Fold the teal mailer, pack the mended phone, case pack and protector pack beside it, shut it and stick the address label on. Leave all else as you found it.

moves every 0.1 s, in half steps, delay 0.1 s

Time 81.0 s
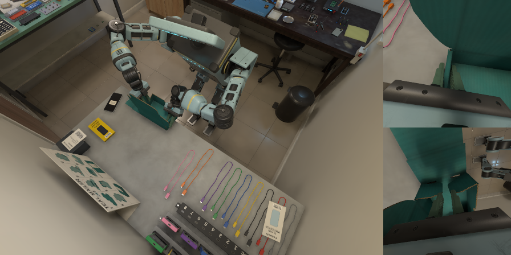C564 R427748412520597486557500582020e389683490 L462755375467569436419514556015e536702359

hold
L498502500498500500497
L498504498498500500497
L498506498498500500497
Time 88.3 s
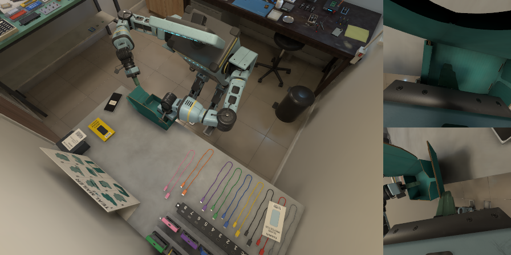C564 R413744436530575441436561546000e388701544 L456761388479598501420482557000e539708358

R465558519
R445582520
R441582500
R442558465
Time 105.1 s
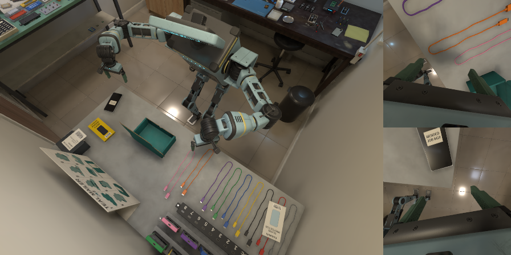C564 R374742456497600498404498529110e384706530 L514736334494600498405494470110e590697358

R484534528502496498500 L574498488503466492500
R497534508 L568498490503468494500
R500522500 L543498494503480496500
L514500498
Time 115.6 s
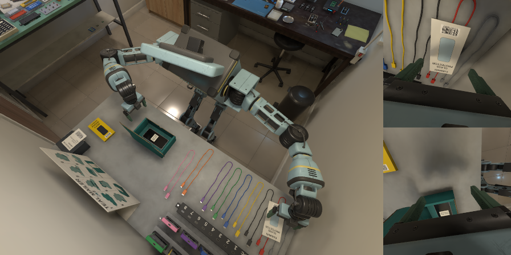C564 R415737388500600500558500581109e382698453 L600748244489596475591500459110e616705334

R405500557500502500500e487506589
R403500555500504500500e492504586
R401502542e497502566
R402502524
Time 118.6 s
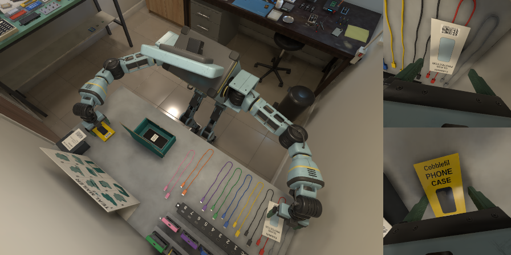C564 R358761373500600500563500578091e383709445 L600747244489596475591500459110e616706334

hold
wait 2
R500494500
R500470500
R502442500
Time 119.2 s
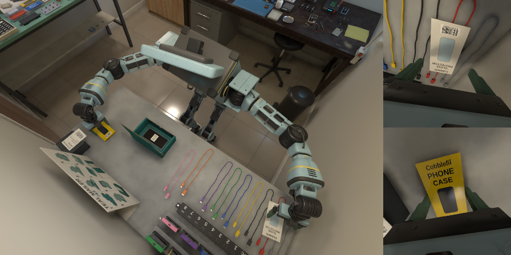C564 R358761373500600500563500578081e383709445 L600747244489596475591500459110e616706334

R515420510
R529414520
R553432538500498500500
R575456553
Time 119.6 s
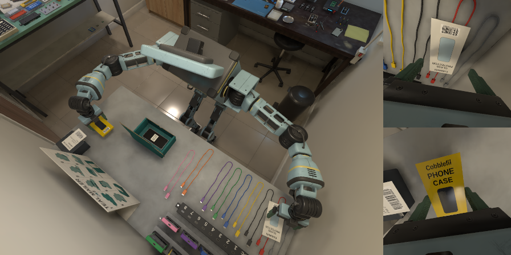C564 R361745375500600500563500578081e383703447 L600748244489596475591500459110e616706334

R584470561500498498500
R588472561500498498500
R590474561502498498500e492490553
R591476555502498498500e496486544
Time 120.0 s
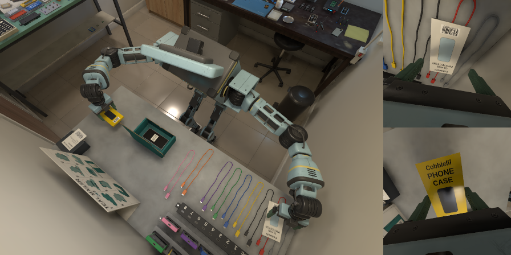C564 R379737386500600499562501579081e379701461 L600747244489596475591500459110e616706334

R598480536500496498500
R603484515
R603492484502498498500
R601496460502498498500
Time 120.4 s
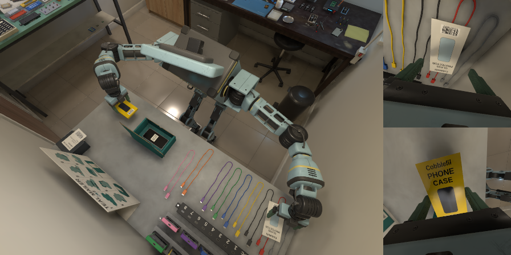C564 R399732394500600499560501580081e379698466 L600747244489596475591500459110e616705334

R598500449500496498500
R597500445e525486413
R591504442500498498500e531486410
R586508436500498498500e537492408
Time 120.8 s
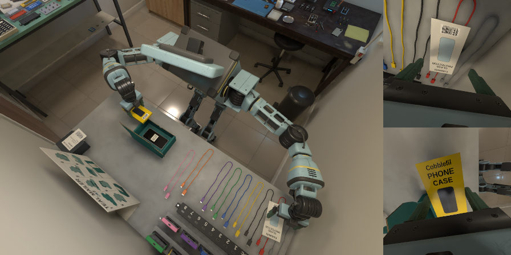C564 R421732384500600500558500581081e383696448 L600747244489596475591500459110e616705334

R571520427500496500500e541498413
R556526419
R541528423
R528528433
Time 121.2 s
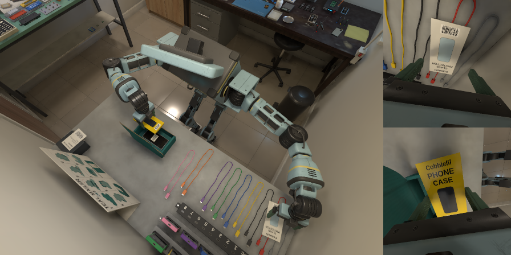C564 R437736369500600500557500582081e392695429 L600748244489596475591500459110e616706334

R518524448
R511516463
R507508483
hold
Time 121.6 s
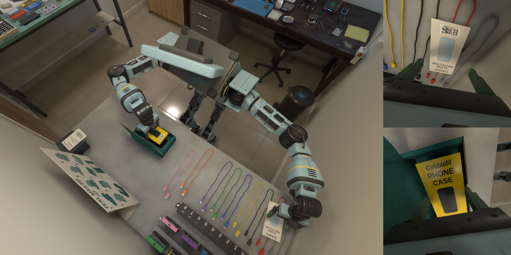C564 R441741357500600500557500582081e399698419 L600747244489596475591500459110e616706334

hold
hold
R499530496
R497560492
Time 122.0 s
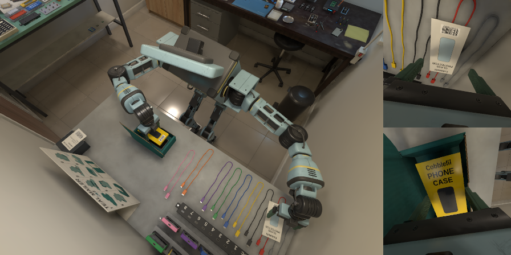C564 R442741356500600500557500582081e399698419 L600747244489596475591500459110e616706334

R497566493
R498556498
R500544500
R502532500
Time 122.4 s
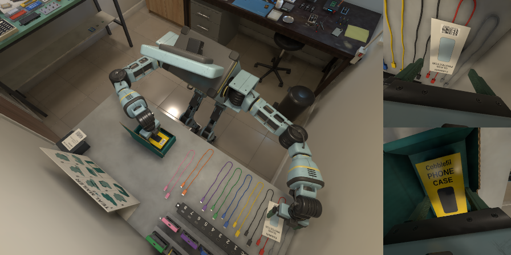C564 R441754355500600500557500582081e399705419 L600748244489596475591500459110e616706334

R500516500
R500504500500500500509
hold
hold
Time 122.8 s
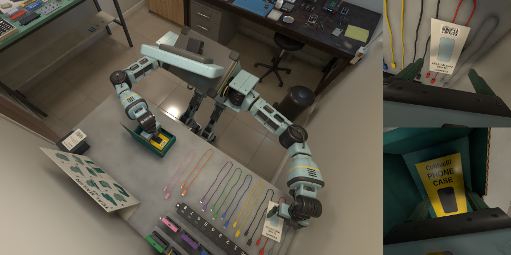C564 R441758355500600500557500582081e399707419 L600747244489596475591500459110e616706334

hold
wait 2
R501454504 L487522490502498498488
R499412508500498500500 L477544480504496499500
R487408520500496500500 L476550482504498499500
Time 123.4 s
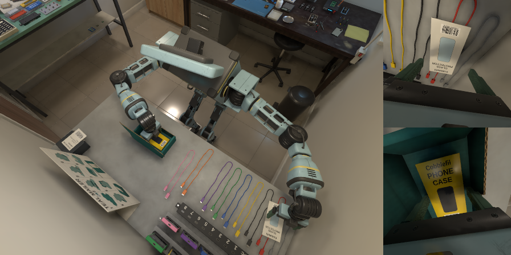C564 R441755355500600500557500582090e399705419 L599749244490596476592500460108e615706333

R475428533500490500500 L488544488502498498500
R468454540499480504500 L495536495
R466478538499468506500e477480535 L498528500
R467492536499464506500e477488537 L498516500
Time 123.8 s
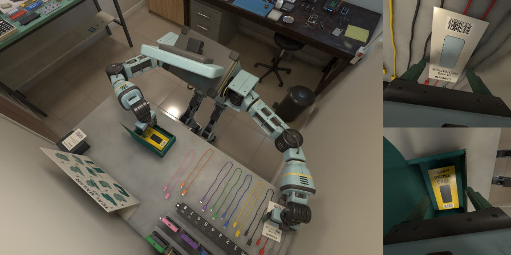C564 R437738362499600499549501587090e395697424 L595759241491597478592500461098e611708330

R467494536499464506500e477496537 L500504500500500500485
R467494536499464506500
R465494535499464506500
R467494536499464506500
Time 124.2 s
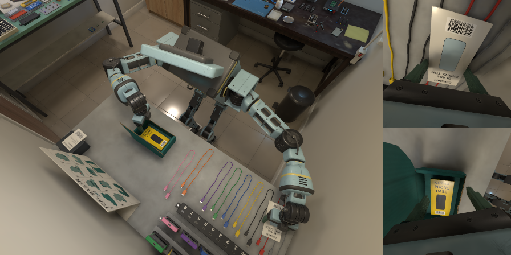C564 R430737370495600498524503597090e390696433 L595761241491597478592500461086e611708330

R467494536499464506500 L500494500
R467494534499464504500 L500470500500500500497
R467494534499464504500 L495444503
R467494536499464506500 L484424514
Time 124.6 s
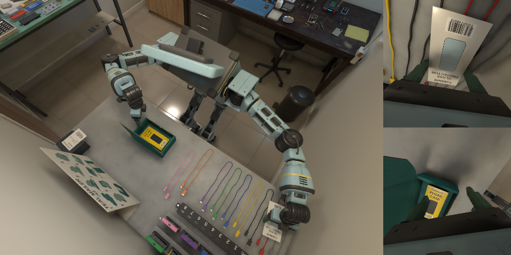C564 R422735377492600495496505600090e385697442 L595758241491597478592500461085e611708330

R467494536499464506500 L470420526500502500500
R467494536499464506500 L447444547500508500500
R467494536499464506500 L428476562500514500500
R467494536499464506500 L417492571502524500500
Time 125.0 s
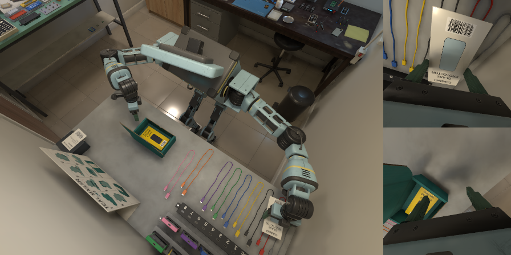C564 R415734385490599492469505595090e381698453 L589743247491597477591499459085e614705332

R467494536499464506500 L415496575502532500500
R469494534499464506500 L415496575502534500500
R469494534499464506500 L415494573502534502500
R467492534499464506500e494498556 L413496572502534502500
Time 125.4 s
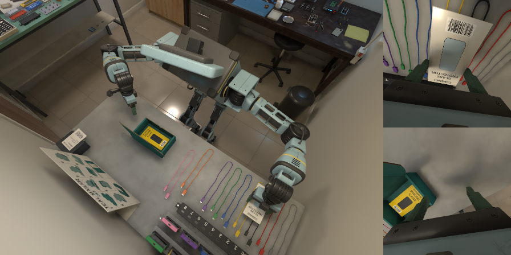C564 R408733393489599488444503582090e379699464 L571742263487597480581499441085e620705337

R467494536499464506500 L413496572500534500500
R469494536499464506500 L415496575500536500500
R471494532499466506500 L415496575502536500500
R481496520499480504500 L415496573502534500500
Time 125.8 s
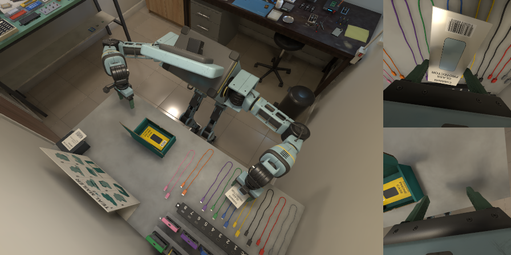C564 R401731401488598484423501564090e379700477 L552741279482597484563499422085e620705337

L415496573502534502500
L415496573502534502500
R500500500500500500500 L417494575502534500500
L417492575500534500500
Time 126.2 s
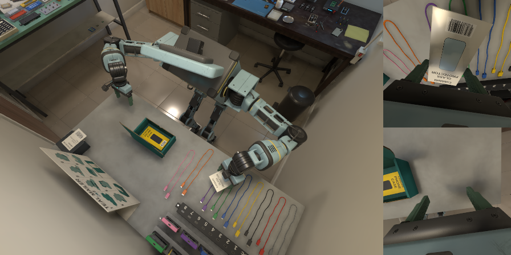C564 R398731403488598483418500557090e379700481 L534740295478597490541500409085e614706332

Re498500500 L415494575500534500500e452478467
L417496573500534500500e446476466
L417494573500534500500e436484465
L417496573502534500500e428492463
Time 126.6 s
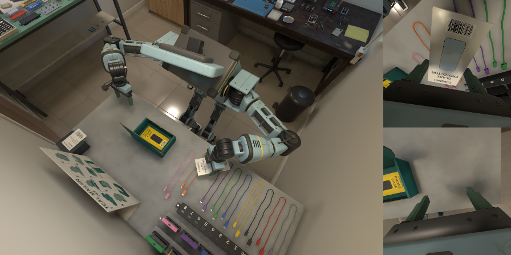C564 R398730403488598483417500557090e379701481 L516738312477597495516499401085e603703325

L415492573502534502500e420490466
L413498568500534500500e414492467
Re500492500 L408498564500534500500
L405502557500534500500
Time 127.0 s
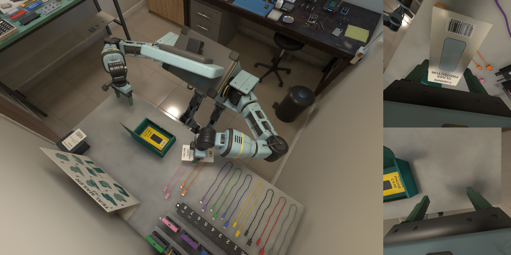C564 R398731403488598483418500557090e379701481 L498737327476597502490500400085e586701317

L404504551500534500500
L402508549502534500500
L402506549500534502500
L402506549500534502500
